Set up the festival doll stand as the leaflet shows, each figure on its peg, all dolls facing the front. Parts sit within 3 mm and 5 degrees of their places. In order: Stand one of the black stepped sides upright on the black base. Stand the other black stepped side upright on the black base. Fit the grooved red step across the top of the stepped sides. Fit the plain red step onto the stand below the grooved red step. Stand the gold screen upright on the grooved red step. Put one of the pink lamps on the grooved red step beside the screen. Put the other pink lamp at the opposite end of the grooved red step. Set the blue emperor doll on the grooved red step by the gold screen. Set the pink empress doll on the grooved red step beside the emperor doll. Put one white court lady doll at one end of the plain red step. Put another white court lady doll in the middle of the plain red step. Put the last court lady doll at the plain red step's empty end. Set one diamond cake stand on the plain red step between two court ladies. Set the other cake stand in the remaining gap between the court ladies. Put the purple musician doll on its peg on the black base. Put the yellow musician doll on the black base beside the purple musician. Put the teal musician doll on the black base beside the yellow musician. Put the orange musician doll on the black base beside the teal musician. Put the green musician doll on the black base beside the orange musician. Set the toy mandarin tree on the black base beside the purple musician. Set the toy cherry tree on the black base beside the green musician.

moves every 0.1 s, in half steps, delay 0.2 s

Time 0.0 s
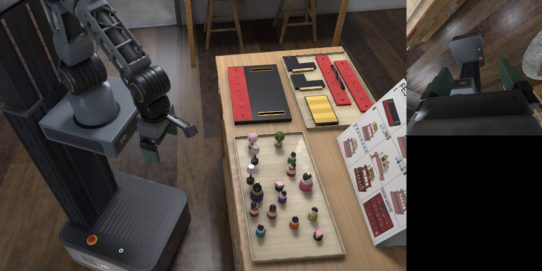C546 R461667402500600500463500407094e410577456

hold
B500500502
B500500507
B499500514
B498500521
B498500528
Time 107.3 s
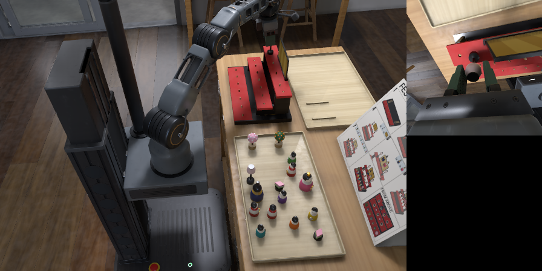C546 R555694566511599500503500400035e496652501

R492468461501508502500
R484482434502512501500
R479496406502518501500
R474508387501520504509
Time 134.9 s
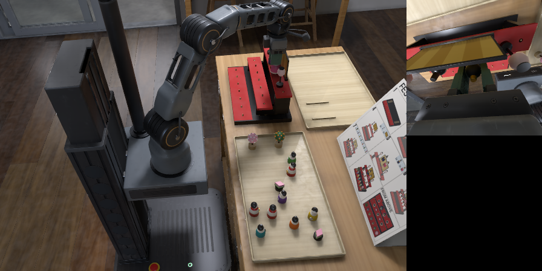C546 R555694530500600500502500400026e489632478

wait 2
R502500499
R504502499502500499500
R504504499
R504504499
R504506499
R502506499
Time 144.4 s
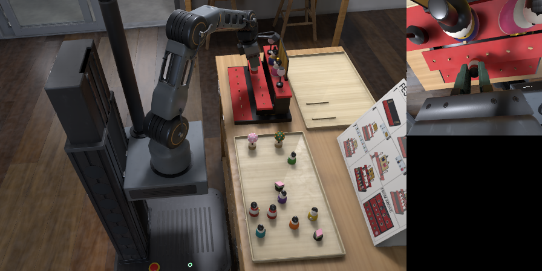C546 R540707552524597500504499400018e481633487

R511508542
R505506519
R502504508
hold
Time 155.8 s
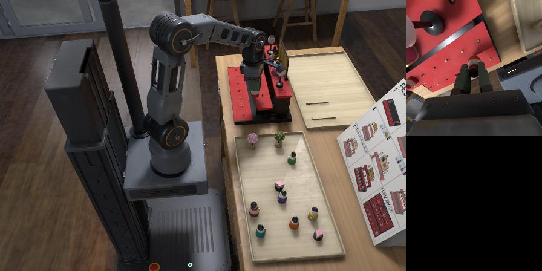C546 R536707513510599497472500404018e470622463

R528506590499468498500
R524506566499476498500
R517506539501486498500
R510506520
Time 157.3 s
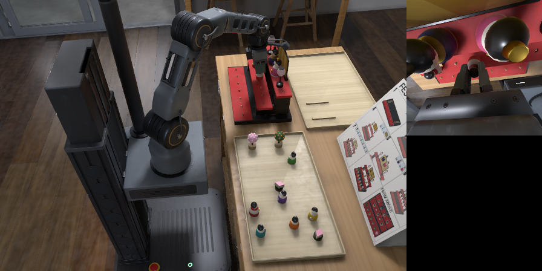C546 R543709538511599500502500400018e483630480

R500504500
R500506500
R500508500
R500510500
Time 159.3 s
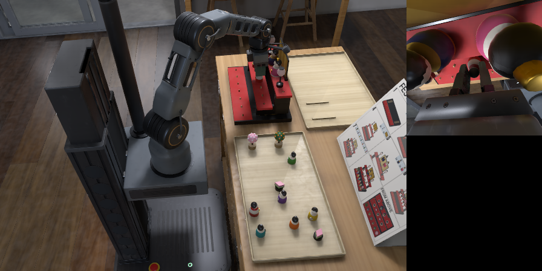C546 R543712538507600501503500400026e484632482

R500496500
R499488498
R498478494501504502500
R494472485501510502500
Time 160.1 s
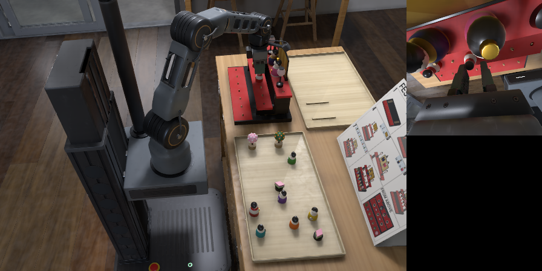C546 R541706533506600500490501400026e480627475

R465506385500574508509
R467508378500576508500
R473508377498576507500
R479510375496578507500
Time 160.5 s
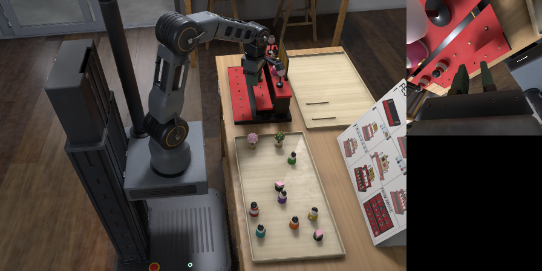C546 R533706510500600500442500418026e469622462

R485512374496578509500
R488510373494578508500
R490510372492578508500
R493512374492576508500
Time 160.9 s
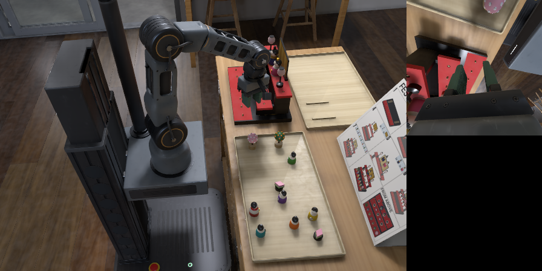C546 R529709482494600500407495464035e461620454

R497512372491576506500
R499510372489576507500
R499512372488576508500
R501512371486576508500
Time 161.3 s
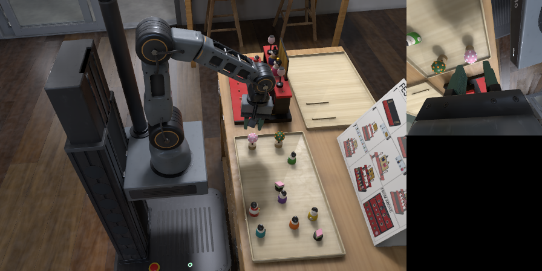C546 R528711458490599500402490515035e459620453

R501510371486576508500
R501512371485576506500
R499512372483576507500
R496510377481572507500
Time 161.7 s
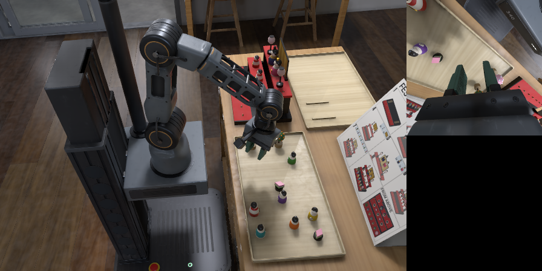C546 R527713430483599500427488567035e466621450

R495510388483566507500
R494510408487554506500
R495510435488538503500
R496508464492520502500
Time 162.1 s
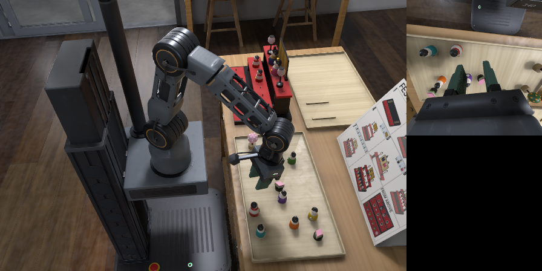C546 R526715404478598499474495596035e475623441

R500506484496508501500
hold
hold
hold
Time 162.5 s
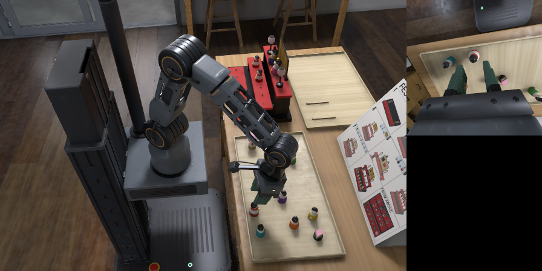C546 R526717394476597499493500600035e478625437

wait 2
R499506498500498500500
R498512499500496500500
R494524500500494500500
R490534501500494500500
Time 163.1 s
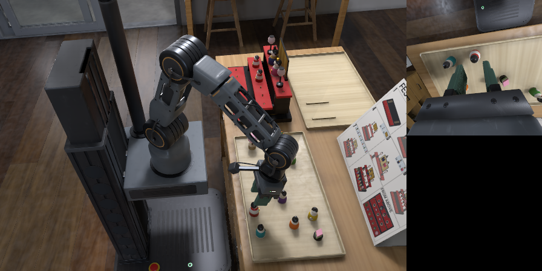C546 R526718394476597498492500600035e479625437

R489542499500496500500
R489542499
R494530500
R496516499500500500477
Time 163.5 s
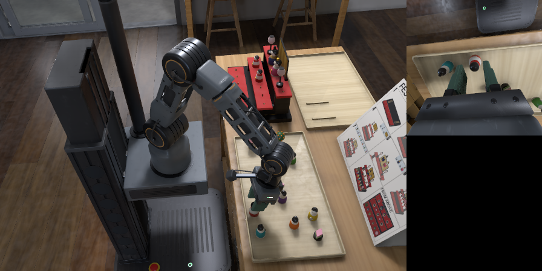C546 R523727394476597497488500599035e481627434

hold
hold
hold
hold
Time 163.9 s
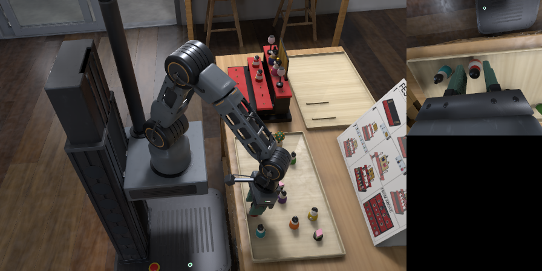C546 R523729394476597497488500599035e482627434

hold
hold
hold
R501498502
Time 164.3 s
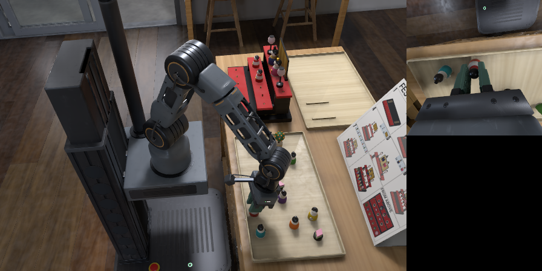C546 R523729394476597497488500599018e482627434

R501490504500498500493
R502482508502494499504
R504476524505482497500
R508474544507468496500
R513472571511450493500
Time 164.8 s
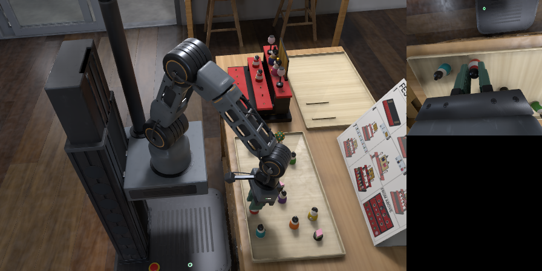C546 R523727395476597497484499599018e481626435

R518472590514436492500
R517472601514428490500
R518474605514424490500
R519474609514422490500
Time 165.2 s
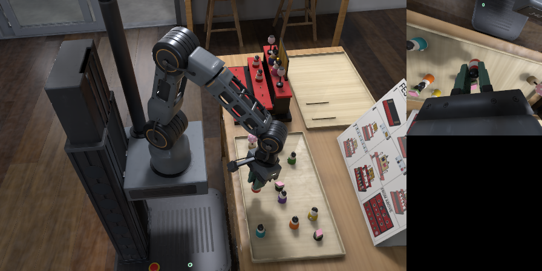C546 R526720415484599497440493579018e471622446

R521474608511420489500
R521474608510420489500
R521474610508420490500
R521476608505420488500
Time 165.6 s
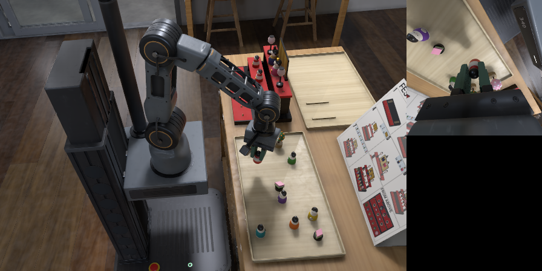C546 R530715436493600497407494537018e464621451

R519480609503420489500
R519486609501420489500
R521492610501420487500
R521494610499420488500
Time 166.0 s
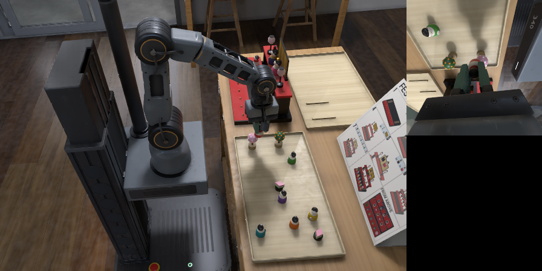C546 R535709463504600498405503470018e459620453

R521498608495420489500
R521500610492420488500
R521500610492422488500
R520500606491424488500
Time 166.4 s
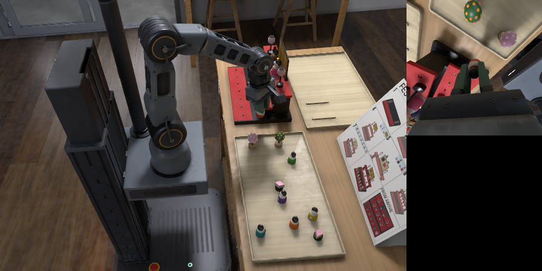C546 R539709487514599499440507420018e464621456

R519500601489428489500
R516500583489440490500
R513500563492454492500
R508500537495472495500
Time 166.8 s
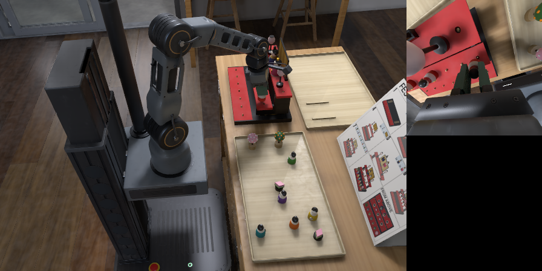C546 R542709506521598500484503401018e469622461

R505502517498488499500
R503500505
R501500502
hold
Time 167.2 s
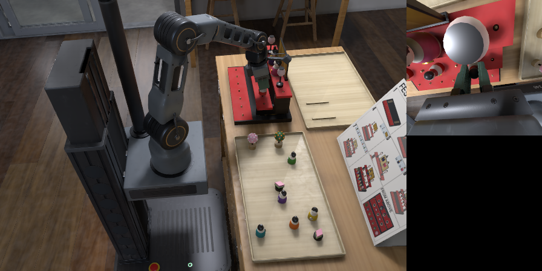C546 R544709513524597500502500400018e473623466

hold
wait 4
R502502499502500499500
R502504499
R499504498502500501500
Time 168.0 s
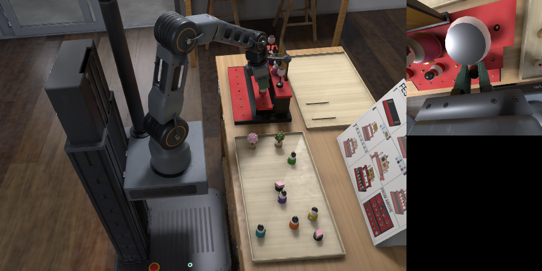C546 R544709513524597501502500400018e473623466

R499506498502500501500
R499508498
R500508500
R500508500
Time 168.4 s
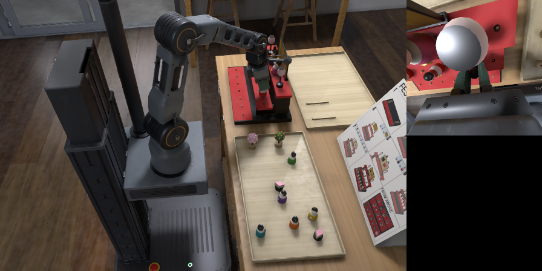C546 R544710513523597502502502400018e473623466

R500508500
R500508500
R500508500
R500508500
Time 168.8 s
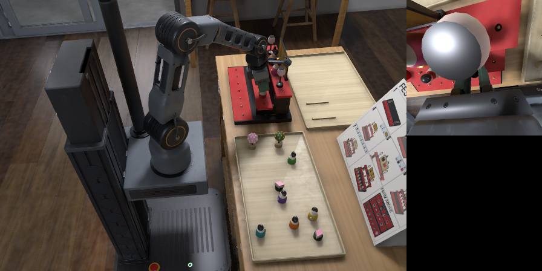C546 R544712513524597502502502400018e474623466

R500510500
hold
hold
R500500500500500500500
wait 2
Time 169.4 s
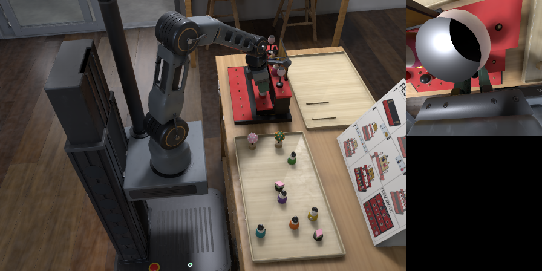C546 R544712513524597502502502400018e474623466

hold
R500500500500500500510
R500500500500500500508
hold
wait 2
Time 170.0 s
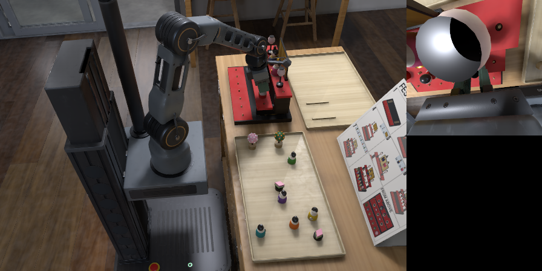C546 R544712513524597502502502400028e474623466

R500494500
R502484499501502502500
R500476494501504502500
R500472484501508502500
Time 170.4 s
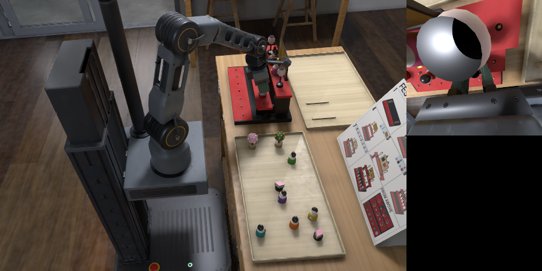C546 R544711513524597502502502400026e473623466

R500474463503522503500
R502484439503536505522
R504494414502550508500
R503500396503560510500
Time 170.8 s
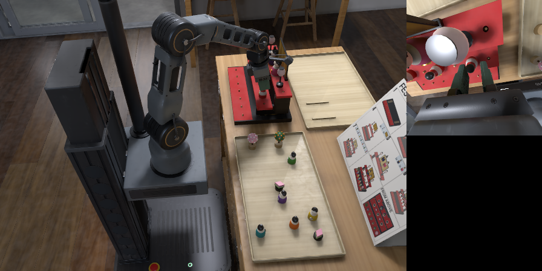C546 R544706509522598502493503400026e471622463

R502508384503566510500
R503516379500570508500
R503524381498570507500
R503528381497570505500
